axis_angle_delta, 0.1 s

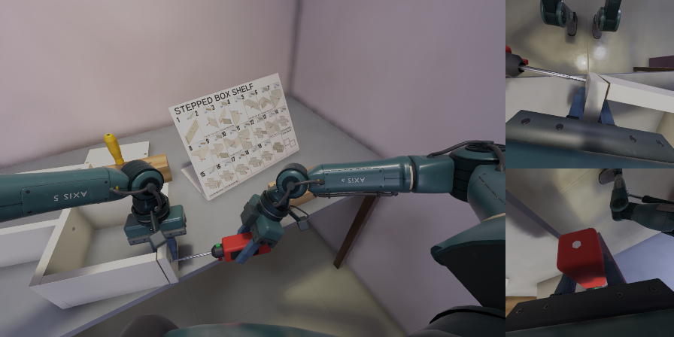R 379 -108 76, -5 60 -80, -98 14 17, 42. L 430 48 69, -19 3 -98, 14 99 0, 18. Base. Head -22 42. Camera 107 -31 578, 69 -28 -67, -37 -93 0

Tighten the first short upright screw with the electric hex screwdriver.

right position: 0.1 0.3 0.1; rotation: 0.59 -0.73 0.35 0.1; gripper: 3.2
left position: 0.0 0.1 0.0; rotation: 0.36 -0.03 -0.93 0.4; gripper: 0.0
